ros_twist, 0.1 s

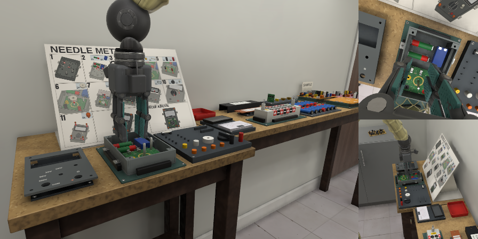R 674 -102 59, 5 -2 -100, -29 -96 0, 35. Camera 268 216 219, 61 -75 -26, -77 -64 2

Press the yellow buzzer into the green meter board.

twist: {linear: {x: -0.042, y: -0.084, z: 0.025}, angular: {x: 0.02, y: -0.12, z: -0.10}}
gripper: {position: 0.020}
